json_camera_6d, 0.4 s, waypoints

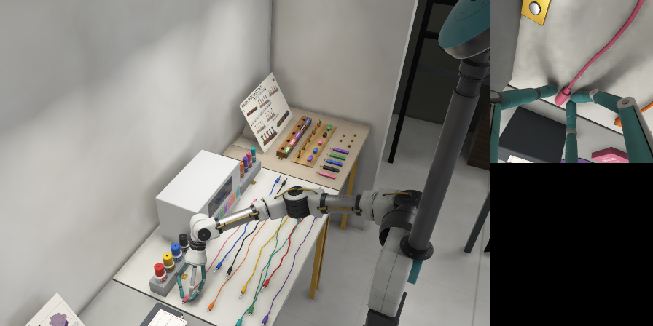R -210 515 1737, -16 97 15, 89 21 -39, 16, tips 0 -29 199, 6 3 199, -6 4 200. Base. Camera 2341, 0 -79 -62
{"arm": {"position": [-0.210, 0.515, 1.737], "rotation": [0.417, -0.072, 0.906, 0.894, 0.213, -0.395], "gripper": 0.016, "thumb": [0.000, -0.029, 0.199], "index": [0.006, 0.003, 0.199], "middle": [-0.006, 0.004, 0.200]}, "base": [0.000, 0.000, 0.000]}

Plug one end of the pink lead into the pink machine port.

{"arm": {"position": [-0.209, 0.519, 1.740], "rotation": [0.423, -0.074, 0.903, 0.893, 0.205, -0.401], "gripper": 0.000, "thumb": [0.000, -0.025, 0.199], "index": [0.002, 0.002, 0.199], "middle": [-0.002, 0.002, 0.199]}, "base": [0.000, 0.000, 0.000]}
